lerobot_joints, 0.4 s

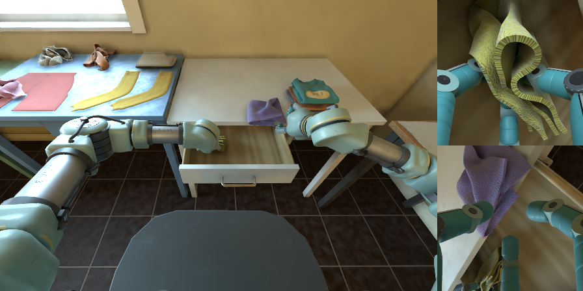R joints 58 52 -60 128 59 -100 -83, 570 -244 884, 79 0 -61, -61 0 -79, 36, tips 0 -26 146, 22 13 147, -22 13 147. L joints 75 19 -98 97 62 -89 -65, 603 40 739, 60 -1 -80, 80 -1 60, 13, tips 0 14 144, 13 -8 145, -11 -8 144. Torso joints 261. Base. Head 0 49. Camera 104 -1 1293, 66 0 -75, 0 -100 0
{"right_j1.pos": 58.0, "right_j2.pos": 51.7, "right_j3.pos": -60.1, "right_j4.pos": 128.2, "right_j5.pos": 59.5, "right_j6.pos": -100.4, "right_j7.pos": -83.1, "right_grip.pos": 25, "right_thumb_x.pos": 0.0, "right_thumb_y.pos": -26.1, "right_thumb_z.pos": 146.3, "right_index_x.pos": 22.1, "right_index_y.pos": 13.1, "right_index_z.pos": 146.7, "right_middle_x.pos": -22.1, "right_middle_y.pos": 12.9, "right_middle_z.pos": 146.6, "left_j1.pos": 75.1, "left_j2.pos": 18.8, "left_j3.pos": -98.1, "left_j4.pos": 96.5, "left_j5.pos": 62.5, "left_j6.pos": -89.2, "left_j7.pos": -65.2, "left_grip.pos": 9, "left_thumb_x.pos": 0.0, "left_thumb_y.pos": 14.3, "left_thumb_z.pos": 144.3, "left_index_x.pos": 12.9, "left_index_y.pos": -8.4, "left_index_z.pos": 144.9, "left_middle_x.pos": -11.0, "left_middle_y.pos": -8.0, "left_middle_z.pos": 144.4, "t1.pos": 260.8, "forward.pos": 0.0, "left.pos": 0.0, "turn_left.pos": 0.0, "pan.pos": 0.1, "tilt.pos": 48.7}

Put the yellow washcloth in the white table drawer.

{"right_j1.pos": 58.0, "right_j2.pos": 51.7, "right_j3.pos": -60.1, "right_j4.pos": 128.2, "right_j5.pos": 59.5, "right_j6.pos": -100.4, "right_j7.pos": -83.1, "right_grip.pos": 25, "right_thumb_x.pos": 0.0, "right_thumb_y.pos": -26.1, "right_thumb_z.pos": 146.3, "right_index_x.pos": 22.2, "right_index_y.pos": 13.3, "right_index_z.pos": 146.7, "right_middle_x.pos": -22.1, "right_middle_y.pos": 13.0, "right_middle_z.pos": 146.6, "left_j1.pos": 74.2, "left_j2.pos": 18.5, "left_j3.pos": -98.2, "left_j4.pos": 94.6, "left_j5.pos": 66.3, "left_j6.pos": -87.3, "left_j7.pos": -67.9, "left_grip.pos": 0, "left_thumb_x.pos": 0.0, "left_thumb_y.pos": 4.3, "left_thumb_z.pos": 139.4, "left_index_x.pos": -1.9, "left_index_y.pos": 0.6, "left_index_z.pos": 136.1, "left_middle_x.pos": 3.0, "left_middle_y.pos": 2.0, "left_middle_z.pos": 135.4, "t1.pos": 260.8, "forward.pos": 0.1, "left.pos": 0.0, "turn_left.pos": 0.0, "pan.pos": -0.1, "tilt.pos": 48.7}
